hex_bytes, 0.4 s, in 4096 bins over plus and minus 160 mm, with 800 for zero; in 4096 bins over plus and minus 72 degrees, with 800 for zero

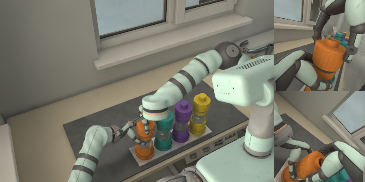R 10 688 618, 0 100 0, -20 0 98, 62, tips 12 1 105, 18 75 106, 3 76 106. L 10 762 619, 82 56 -15, -18 0 -98, 52, tips 13 -7 105, 18 -71 106, 4 -72 106. Base. Camera 886, -2 65 76, 100 3 0

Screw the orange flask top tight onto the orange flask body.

7F580280680C7F93640B68027A47FD80388F7FF7FD86A8028017FA80380080080088F800800800800800800800800800800800800
